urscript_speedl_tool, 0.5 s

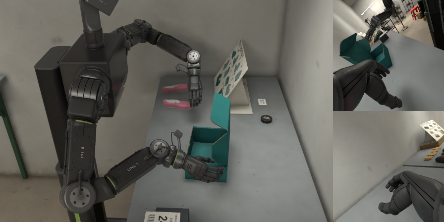R 131 813 943, 81 40 43, 47 0 -89, 38, tips 13 14 104, 18 65 106, 3 65 106, -10 65 102, -23 67 92. L 79 880 1490, -3 100 -8, 0 8 100, 66, tips 12 0 105, 18 -78 106, 3 -79 105, -11 -79 102, -23 -80 90. Base. Camera 990, -2 53 85, 100 5 0

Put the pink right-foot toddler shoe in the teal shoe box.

speedl(in_tool([0.000, -0.001, 0.000, 0.00, 0.00, 0.00]), a=5) # right
rq_move(135) # right
set_thumb([0.000, 0.000, 0.000]) # right
set_index([0.000, 0.000, 0.000]) # right
set_middle([0.000, 0.000, 0.000]) # right
set_ring([0.000, 0.000, 0.000]) # right
set_little([0.000, 0.000, 0.000]) # right
speedl(in_tool([0.008, 0.022, 0.001, 0.05, -0.02, 0.14]), a=5) # left
rq_move(48) # left
set_thumb([0.000, 0.000, 0.000]) # left
set_index([0.000, 0.000, 0.000]) # left
set_middle([0.000, 0.000, 0.000]) # left
set_ring([0.000, 0.000, 0.000]) # left
set_little([0.000, 0.000, 0.000]) # left
set_base([0.000, 0.000, 0.000])
